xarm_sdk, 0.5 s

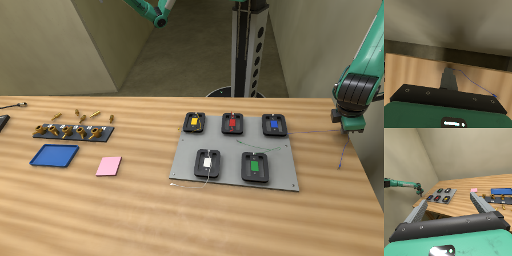R 575 -231 405, 40 90 -16, 90 -42 -15, 110. L 377 730 27, -29 14 -94, 81 55 -17, 0. Camera 1005 723 586, -40 -55 -74, -71 70 -13
right.set_servo_cartesian([574.9, -231.4, 404.7, -136.6, -77.6, 22.3])
right.set_gripper_position(850)
left.set_servo_cartesian([376.7, 730.4, 27.1, -169.8, -16.3, 121.4])
left.set_gripper_position(0)

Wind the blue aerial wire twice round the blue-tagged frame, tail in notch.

right.set_servo_cartesian([575.0, -231.5, 404.7, -136.4, -77.6, 22.1])
left.set_servo_cartesian([320.8, 633.7, 28.7, -175.4, -20.9, 149.9])
